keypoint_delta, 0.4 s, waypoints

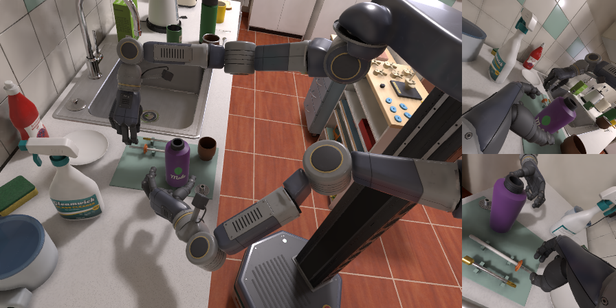R -197 636 621, 1 100 8, -6 8 -99, 29, tips 15 25 124, 23 69 125, 6 69 125, -10 40 66, -21 39 60. L -64 610 458, 8 25 97, 100 0 -8, 88, tips 15 4 124, 24 -98 126, 6 -98 125, -10 -40 66, -21 -39 60. Base. Camera 720, 11 73 67, 99 -14 0

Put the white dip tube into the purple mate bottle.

R499556505500500506499501497t500500500i500500500m500500500r500500500l500500500 L502519569500498501500499501t500500500i500500500m500500500r500500499l501500500
